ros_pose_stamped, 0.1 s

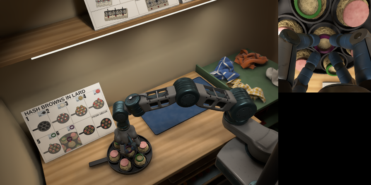R 437 500 68, 0 0 -100, 71 71 0, 30, tips 0 -25 158, 25 0 157, 0 24 158, -24 0 157. Base. Camera -227 685 1024, 69 -30 -66, -47 -88 -9
pose: {position: {x: 0.4372, y: 0.4997, z: 0.0685}, orientation: {x: -0.382, y: -0.924, z: 0.001, w: 0.000}}
gripper: {position: 0.0301}
thumb: {thumb_x: 0.0000, thumb_y: -0.0246, thumb_z: 0.1576}
index: {index_x: 0.0249, index_y: 0.0000, index_z: 0.1572}
middle: {middle_x: 0.0000, middle_y: 0.0245, middle_z: 0.1577}
ring: {ring_x: -0.0245, ring_y: 0.0000, ring_z: 0.1573}
base: {forward: 0.0000, left: 0.0000, turn_left: 0.000}

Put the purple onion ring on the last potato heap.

pose: {position: {x: 0.4377, y: 0.4989, z: 0.0743}, orientation: {x: -0.382, y: -0.924, z: 0.001, w: 0.000}}
gripper: {position: 0.0307}
thumb: {thumb_x: 0.0000, thumb_y: -0.0248, thumb_z: 0.1577}
index: {index_x: 0.0245, index_y: 0.0000, index_z: 0.1568}
middle: {middle_x: 0.0000, middle_y: 0.0251, middle_z: 0.1580}
ring: {ring_x: -0.0251, ring_y: 0.0000, ring_z: 0.1578}
